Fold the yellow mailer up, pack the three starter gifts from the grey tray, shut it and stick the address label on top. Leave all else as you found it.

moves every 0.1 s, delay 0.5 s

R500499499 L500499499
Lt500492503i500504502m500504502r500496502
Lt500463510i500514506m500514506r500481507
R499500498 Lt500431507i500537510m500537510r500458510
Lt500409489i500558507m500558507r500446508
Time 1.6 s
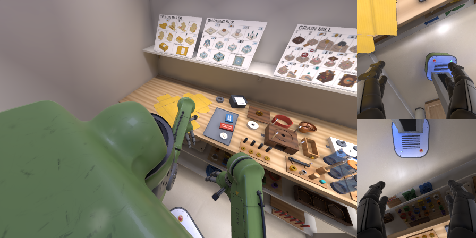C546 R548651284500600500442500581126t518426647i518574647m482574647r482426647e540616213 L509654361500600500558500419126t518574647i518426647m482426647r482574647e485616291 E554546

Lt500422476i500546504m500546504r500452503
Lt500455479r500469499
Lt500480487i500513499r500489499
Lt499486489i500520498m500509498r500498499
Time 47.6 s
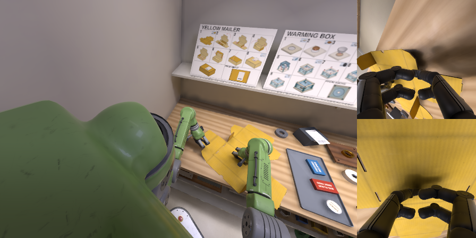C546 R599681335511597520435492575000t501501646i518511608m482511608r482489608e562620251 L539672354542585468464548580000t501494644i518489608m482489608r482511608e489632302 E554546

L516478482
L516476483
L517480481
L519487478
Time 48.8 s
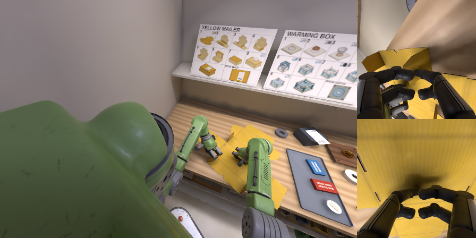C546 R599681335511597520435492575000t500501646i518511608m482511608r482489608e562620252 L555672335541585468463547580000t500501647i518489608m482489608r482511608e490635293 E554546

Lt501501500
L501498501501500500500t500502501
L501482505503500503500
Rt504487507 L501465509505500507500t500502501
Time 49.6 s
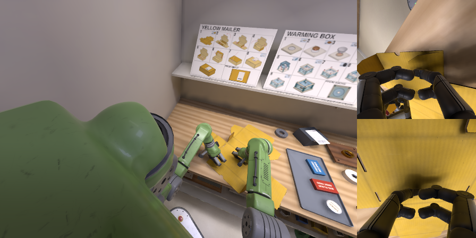C546 R599681335511597520435492575000t500501646i518511608m482511608r482489608e562620252 L560677330541586469463547580000t501499646i518489608m482489608r482511608e489638289 E554546

Rt505486507 L495486511510495515500
L495496510509485513500
Rt505485507 L495501509508481511500
L495502508507482510500
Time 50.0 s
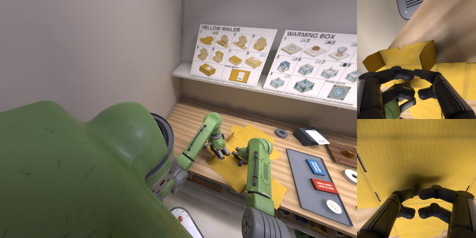C546 R599681335511597520435492575000t500501646i518511608m482511608r482489608e562620252 L559662336526594479461530587000t501500647i518489608m482489608r482511608e494630294 E554546

L497502505504488506500
hold
hold
hold
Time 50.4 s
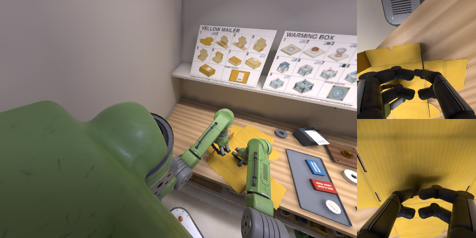C546 R599682335511597520435492575000t500501646i518511608m482511608r482489608e562621252 L556658340507600495447508585000t501500647i518489608m482489608r482511608e499623295 E554546

Lt500503501i500499504m500499504r500500504
Lt505521506i500491521m500490521r500509521
Lt510545507i500467537m500466537r500533537
Lt515562500i500450534m500450534r500550533
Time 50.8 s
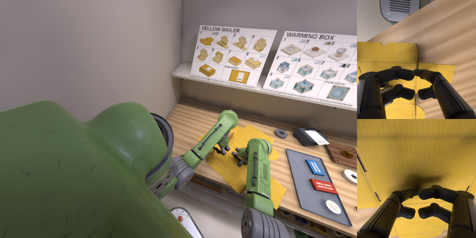C546 R599682335511597520435492575000t500501646i518511608m482511608r482489608e562621252 L555658342500600500435500576000t501500647i518489608m482489608r482511608e500622295 E554546

Rt505485506 Lt511551495i500448517m500448517r500552517
Lt508530493
Lt504513495i500484498m500484498r500516498
hold
Rt504486507
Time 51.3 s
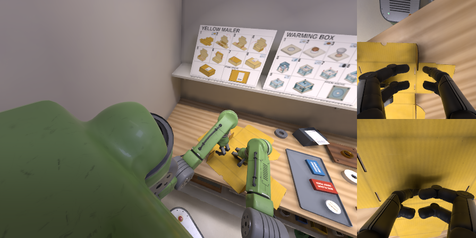C546 R599682335511597520435492575000t500501646i518511608m482511608r482489608e562621252 L555658342500600500436500576045t507531654i518471638m482470638r482530638e500622295 E554546

L500504500t500494500i500506500m500506500r500495500
Rt504487507 L500511500t500488500i500512500m500512500r500489500
L500516500t500487500i500512500m500512500r500488500e498506498
L500518500t500491500i500511500m500511500r500489500e497504497
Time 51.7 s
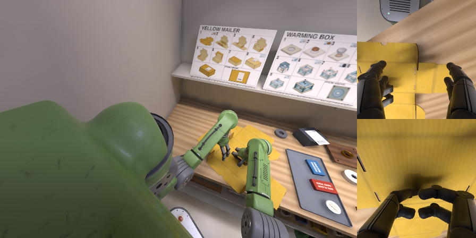C546 R599682335511597520435492575000t501500646i518511608m482511608r482489608e562621251 L555658342500600500436500576126t518573647i518427647m482428647r482573647e500622295 E554546

Rt504487507 L500519500t500494500i500511500m500512500r500489500e497504497
L500518500t500496500i500511500m500512500r500489500
Rt504487507 L500513501t500495500i500511500m500512500r500489500
L500506501t500494500i500511500m500512500r500489500
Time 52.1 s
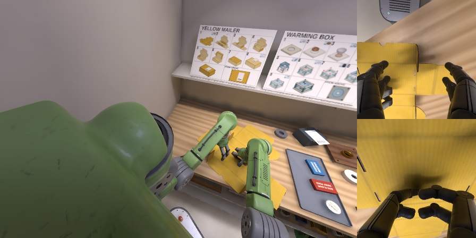C546 R599682335511597520435492575000t501500646i518511608m482511608r482489608e562621252 L555661342500600500436500576113t518565647i518435647m482436647r482565647e500623295 E554546

Rt504488508 L501502500t500492500i500511500m500512500r500489500
Lt500491500i500511500m500512500r500488500
Lt500491500i500512500m500512500r500488500
L500500501t500491500i500512500m500512500r500488500
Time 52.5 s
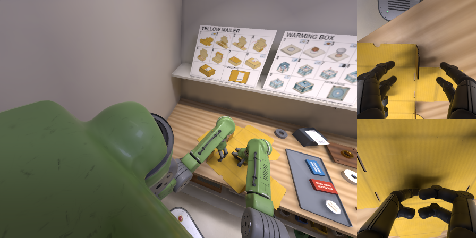C546 R599682335511597520435492575000t501501646i518511608m482511608r482489608e562621252 L554669342500600500436500577092t518556647i518448647m482449647r482552647e498625294 E554546

Lt500491500i500511500m500505500r500489500
Lt500489500i500506500m500505500r500495500
Lt500488500i500504500m500503500r500496500
Rt506486506 Lt500484500i500510501m500506500r500495500
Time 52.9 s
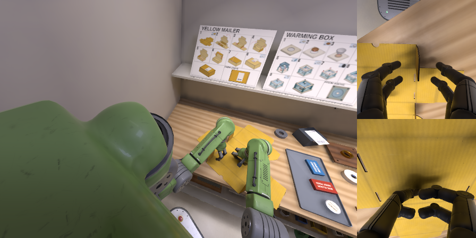C546 R599682335511597520435492575000t500502647i518511608m482511608r482489608e562621252 L555670342500600500436500576070t518547647i518461647m482463647r482539647e498627294 E554546

Lt500480500i500513499
Rt506485506 Lt500480498i500514498
Lt500481497i500515497
Rt505485507 Li500514497r500499500
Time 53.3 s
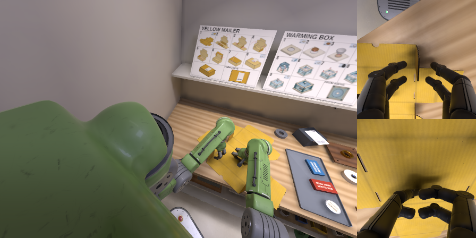C546 R599682335511597520435492575000t500502647i518511608m482511608r482489608e562621252 L555670342500600500436500576046t518535647i518472647m482472647r482528647e498626294 E554546

Li500510497
Lt500495498i500512496
Lt500492496i500514494
Lt500489494
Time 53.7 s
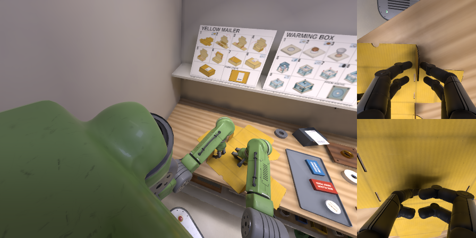C546 R599682335511597520435492575000t500501646i518511608m482511608r482489608e562621251 L554670342500600500436500576010t518511646i518485646m482477647r482524647e498626294 E554546

Lt501487493
Lt501485492
Lt501484492
Rt505486507
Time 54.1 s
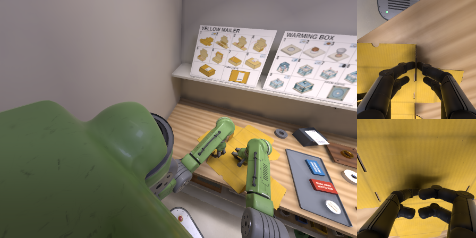C546 R599682335511597520435492575000t501501646i518511608m482511608r482489608e562621252 L555670342500600500436500576000t518506646i518491646m482477647r482523647e498626294 E554546

hold
hold
hold
L508497505
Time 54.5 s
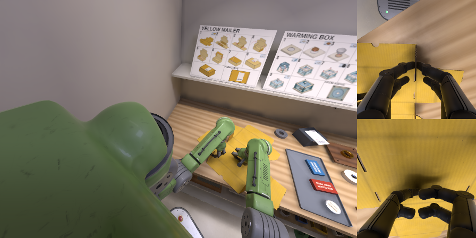C546 R599682335511597520435492575000t501501646i518511608m482511608r482489608e562621252 L555670342500600500436500576000t519504645i518491646m482477647r482523647e498626293 E554546

L515494510
L518494513
Rt505487507 L518497515
L519500516
L519503515
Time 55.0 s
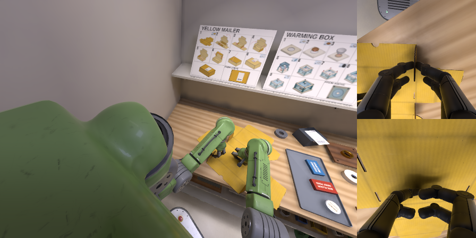C546 R599682335511597520435492575000t501501646i518511608m482511608r482489608e562621252 L555670342500600500436500576000t519503645i518490646m482477647r482523647e498626293 E554546

L518507515
L517510514
L515513513
L514516512
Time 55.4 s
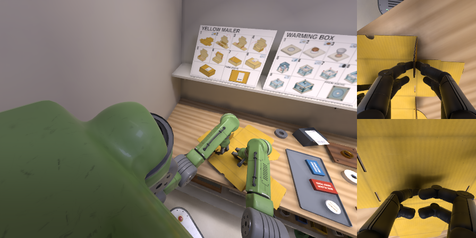C546 R599682335511597521435492575000t500500646i518511608m482511608r482489608e562621252 L561667347500600500436500577000t520502644i518489647m482477647r482523647e505624299 E554546

L512519510
L510519509
L506514505
hold
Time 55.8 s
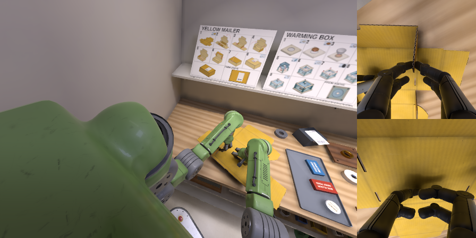C546 R599682335511597521435492575000t500501646i518511608m482511608r482489608e562621252 L568669353500600500436500577000t520501644i518488647m482477647r482523647e511622304 E554546

hold
Rt505487508
hold
hold
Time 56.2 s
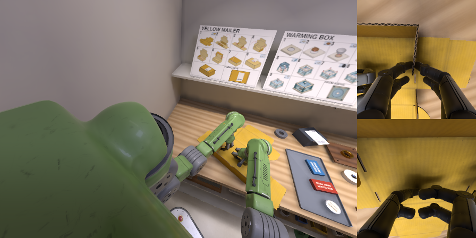C546 R599682335511597521435492575000t500501646i518511608m482511608r482489608e562621252 L573676357500600499436500577000t519501643i518487647m482477647r482523647e515623308 E554546

Rt505486507 Lt499501500i500513495
Li500505499
Lt501500500i500499500m500499500r500501500
Rt505485507 Lt501499499i500497500m500498500r500502500
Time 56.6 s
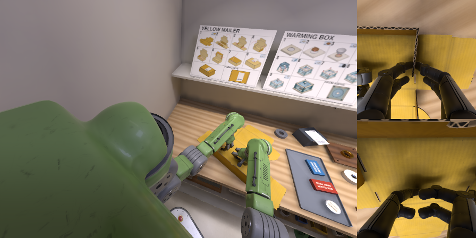C546 R599682335511597520435492575000t500501646i518511608m482511608r482489608e562621252 L574677358500600500436500577000t519501643i518487647m482477647r482523647e516623308 E554546

Lt500500499i500497500m500497500r500503500
Lt500501500i500497500m500497500r500503500
Rt505484507 Lt499512502i500492500m500494500r500506500
Lt499519503i500489500m500491500r500509500
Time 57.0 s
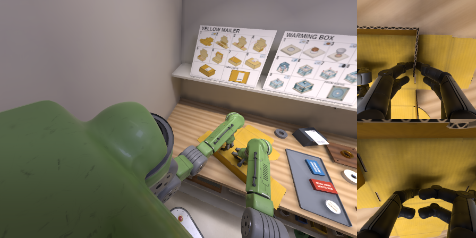C546 R599682335511597521435492575000t500502647i518511608m482511608r482489608e562621252 L574677358500600500436500577000t519504644i518489647m482477647r482523647e516623308 E554546

Lt499518502m500494500r500506500
Rt505483506 Lm500498500r500502500
L502500502m500502500r500498500
L508495508503500497500m500504500r500496500
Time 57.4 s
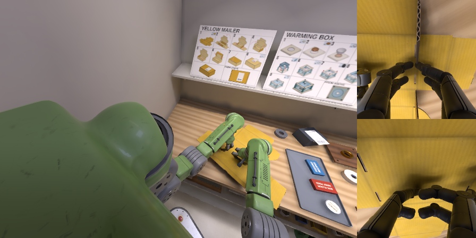C546 R599682335511597520435492575000t500502647i518511608m482511608r482489608e562621252 L573677357500600500436500576002t519504644i518485647m482474647r482525647e515624308 E554546

L515489514506500494500t500501501m500505500r500495500
Rt504485507 L518485517507500492500t500501501m500505500r500495500
L518486517507500492500t500501500m500504500r500496500
L518491517505500494500
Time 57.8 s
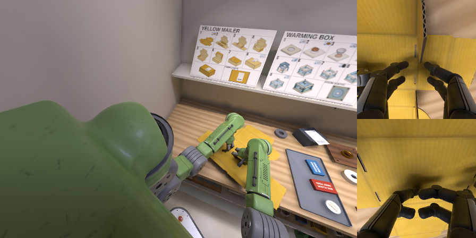C546 R599682335511597521435492575000t500501647i518511608m482511608r482489608e562621252 L573677357500600500436500576032t518523646i518475647m482467647r482532647e515624308 E554546

L519495517
L520499517501500499500
Rt504486507 L519500516
L512500510
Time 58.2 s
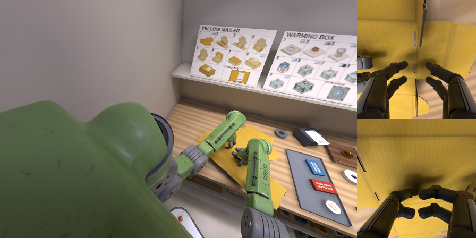C546 R599682335511597520435492575000t501500646i518511608m482511608r482489608e562621251 L579673362508599507436500576034t518525647i518474647m482472647r482528647e516623309 E554546

hold
hold
Rt504486507
Lt500506500i500494500m500509500r500491500
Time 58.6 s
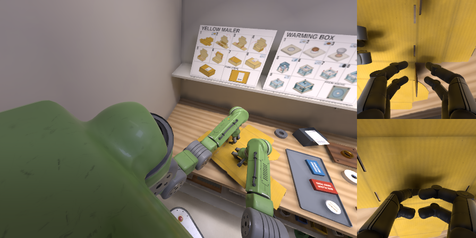C546 R599682335511597520435492575000t501500646i518511608m482511608r482489608e562621251 L587670370513599511436500576035t518525647i518474647m482474647r482525647e521620313 E554546

Lm500513499r500487499
Lm500513498r500487498
Rt504487508 Lm500514497r500486497
Lm500512497r500488497
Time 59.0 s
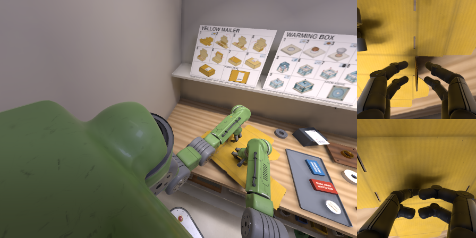C546 R599682335511597520435492575000t501500646i518511608m482511608r482489608e561621251 L590670372513598511436500576035t518525647i518474647m482474647r482525647e524618315 E554546

hold
Rt505485507 Lm500508497r500492497
Rt505485507 Lm500512495r500488495
Lm500514494r500485493
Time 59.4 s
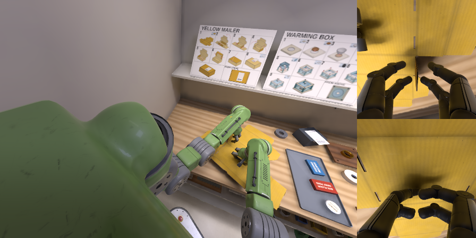C546 R599682335511597520435492575000t501500646i518511608m482511608r482489608e561621251 L590670372513598512436500576045t518531647i518469647m482485646r482515646e524618315 E554546

Rt505484507 Lm500515493r500484492
Lm500516492r500484491
Lm500516491
Rt505483507
L499500499
L495496494498500502500
L490493488497500504500
L487494486496500505500
L485496486496500505500
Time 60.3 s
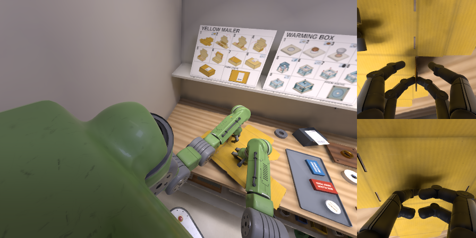C546 R599682335511597520435492575000t500501647i518511608m482511608r482489608e562621251 L590670372513598511436500576046t518531647i518469647m482493645r482507645e524618316 E554546

L483499486495500505500
L483502486495500505500
L483506486496500505500e493505495
Rt505483507 L484509486497500504500e493508494
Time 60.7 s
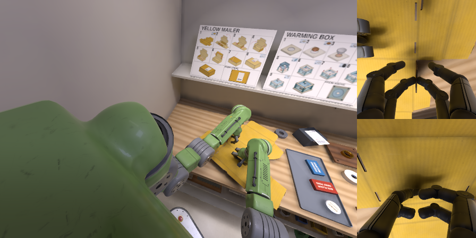C546 R599682334511597520435492575000t500501647i518511608m482511608r482489608e561621251 L587669369510599509436500576046t518531647i518469647m482493644r482507645e523618314 E554546

L485512487497500503500e491510492
L486515488
L487519489
Rt504484507 L489520491
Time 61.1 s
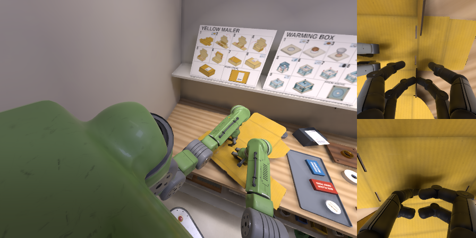C546 R599682334511597520435492575000t500501646i518511608m482511608r482489608e561621251 L580668363504600503435500576046t518531647i518469647m482493644r482507645e520618312 E554546

L494520495
L498520499
L501520501
Rt505485507 L502519502
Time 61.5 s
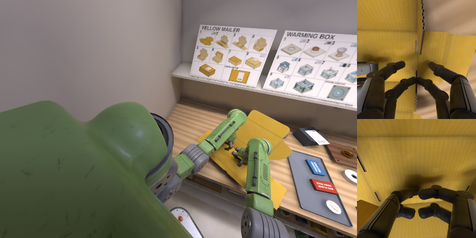C546 R599681335511597520435492575000t501500646i518511608m482511608r482489608e561621251 L574672358501600501435500576046t518531647i518469647m482494644r482507644e516621309 E554546

L501517501m500507499r500492499
Rt505486507 Lm500510499r500490499
Lm500509500r500490499
Lm500511498r500488496
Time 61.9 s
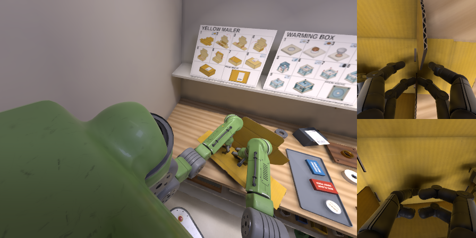C546 R599681335511597521435491575000t500500646i518511608m482511608r482489608e562621252 L572679357501600501435500576046t518531647i518469647m482494643r482507644e514625307 E554546

R498515494t505486507 Lm500514494r500485493
R498498493 Li500500501m500516492r500483492
R497478491497498502500t505487507 L500510500500500501500
R497463488499492504500 Lm500505496r500494496
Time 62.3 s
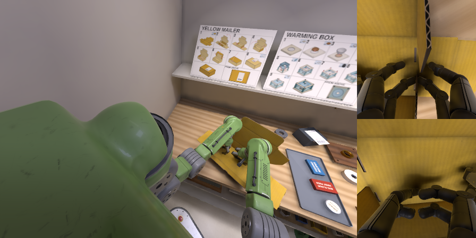C546 R599681335511597521435491575000t500500646i518511608m482511608r482489608e562621252 L573682357501600501436500576046t518531647i518469646m482493646r482508646e514626307 E554546

R496458483501485508500t498507497 Li500501501r500492495
R494462476502480510500t496512495 Lm500506495r500490494
R494464472503478511500t496511495 Lt499500501i500501502m500510494r500486492
R494469469504479512500t498506497 Lm500515492r500484491
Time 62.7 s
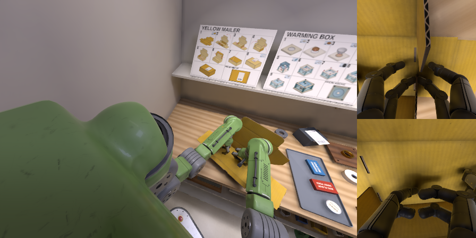C546 R598678332510598519434492575007t504489652i518511608m482511608r482489608e561620250 L573681357501600500436500577046t519531646i518468646m482494646r482507646e514626307 E554546

R495474465506482513500 Lm500516492
R496485459511489514500
R498494454516496515500
R497502456515499515500
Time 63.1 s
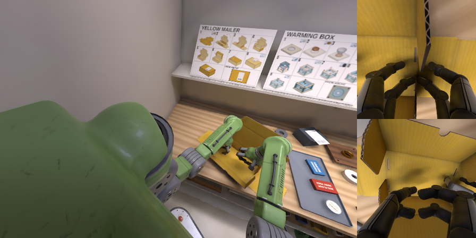C546 R595663325496597523421483558000t502496649i518511608m482511608r482489608e563619246 L572682357500600500436500577046t519531646i518469646m482492645r482506644e514626307 E554546

R495508463512499512500
R492517475507499507500
R491523487 L499510500
R497521502
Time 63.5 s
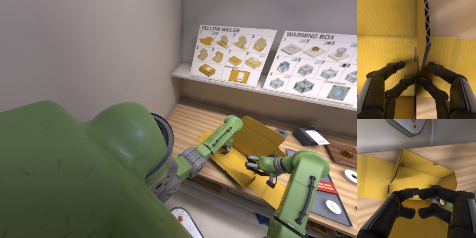C546 R592654309474591533415462537000t501500647i518511608m482511608r482489608e564620234 L572681357500600500436500577046t518531647i518469647m482492644r482506643e514626307 E554546

R506515513
R514507519
R519501520
R521502520t499497501
